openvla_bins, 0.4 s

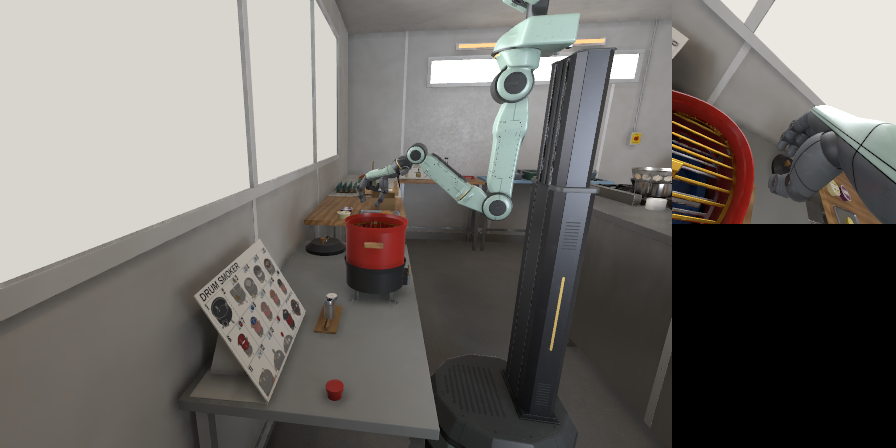R 141 -97 1389, -19 88 43, -90 -34 28, 41, tips 20 26 149, 31 86 150, 8 86 150, -13 48 80. Base. Camera 597, 0 -97 -25

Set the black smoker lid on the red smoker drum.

122 149 214 106 159 161 91 128 128 128 128 128 128 128 128 128 128 128 128 128 128 128
